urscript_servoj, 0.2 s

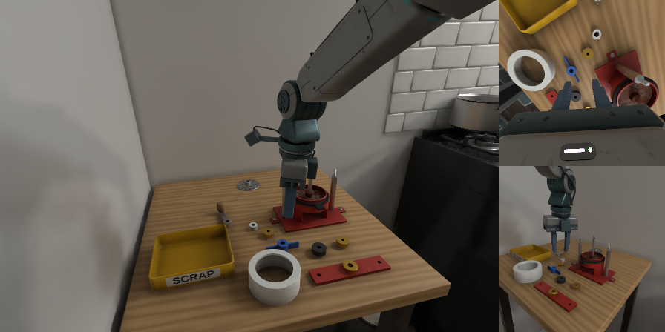R joints 28 30 33 102 -15 52 -58, 568 -15 101, 3 7 -100, 92 -38 0, 36. Torso joints 453. Camera 123 159 407, 90 -18 -41, -22 -98 -4
servoj([0.4925, 0.5182, 0.5700, 1.7719, -0.2566, 0.9037, -1.0125])
rq_move(172)
set_torso([0.453])

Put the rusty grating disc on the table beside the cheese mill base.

servoj([0.5382, 0.4844, 0.5463, 1.6999, -0.1513, 0.9123, -0.7773])
